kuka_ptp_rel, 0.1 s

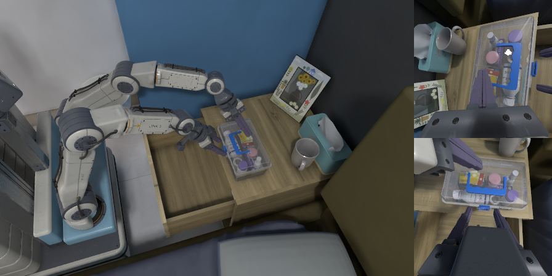R joints -11 14 107 -14 25 22, 795 -114 278, 58 0 -82, -1 -100 -1, 51. L joints -18 45 54 21 48 105, 911 -91 292, 45 -42 -79, -90 -21 -39, 0. Torso joints 179. Camera 551 -664 1185, 19 54 -82, 96 -29 2

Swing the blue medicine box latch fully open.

R: PTP_REL {A1 0.10, A2 0.16, A3 -0.12, A4 0.11, A5 -0.06, A6 -0.17}
L: GRIP(5.0)
